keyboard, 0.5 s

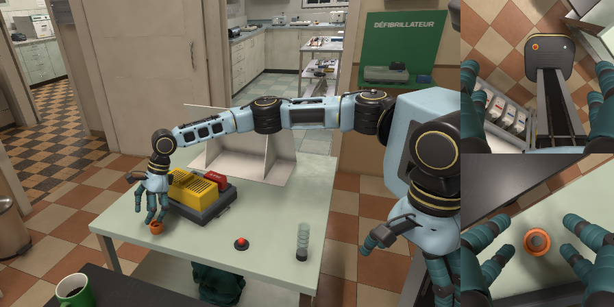R -270 557 691, -30 92 -24, -63 0 78, 51, tips 19 -34 131, 19 33 131, -19 34 131, -19 -34 131. L 248 384 307, 0 100 0, -39 0 92, 112, tips 19 66 131, 19 -66 131, -19 -66 131, -19 66 131. Base. Camera 632, -2 47 88, 100 5 0

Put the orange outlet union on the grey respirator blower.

R> a1 f33 s1 q1 z3
